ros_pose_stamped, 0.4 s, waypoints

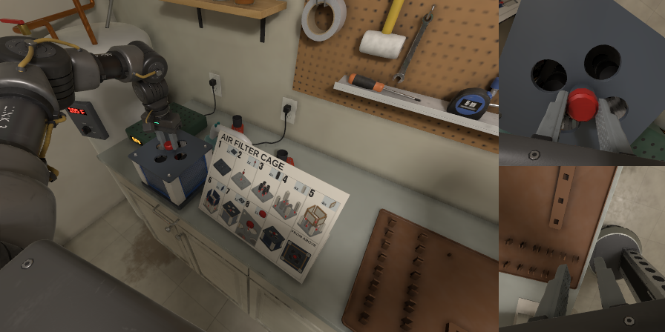R 341 -392 1197, 0 0 -100, -94 -33 0, 30. L 562 537 1068, 0 0 -100, -14 99 0, 34. Base. Head 25 46. Camera 123 32 1589, 63 29 -72, 42 -91 0
right_pose: {position: {x: 0.3408, y: -0.3923, z: 1.1971}, orientation: {x: -0.816, y: 0.579, z: 0.002, w: 0.000}}
right_gripper: {position: 0.0299}
left_pose: {position: {x: 0.5619, y: 0.5374, z: 1.0684}, orientation: {x: -0.069, y: 0.998, z: 0.001, w: 0.002}}
left_gripper: {position: 0.0336}
base: {forward: 0.0000, left: 0.0000, turn_left: 0.000}
head: {pan: 0.430, tilt: 0.801}

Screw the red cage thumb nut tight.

right_pose: {position: {x: 0.3408, y: -0.3914, z: 1.1974}, orientation: {x: -0.816, y: 0.579, z: 0.002, w: 0.000}}
left_pose: {position: {x: 0.5616, y: 0.5378, z: 1.0681}, orientation: {x: 0.132, y: 0.991, z: -0.001, w: 0.002}}
left_gripper: {position: 0.0229}
head: {pan: 0.429, tilt: 0.803}
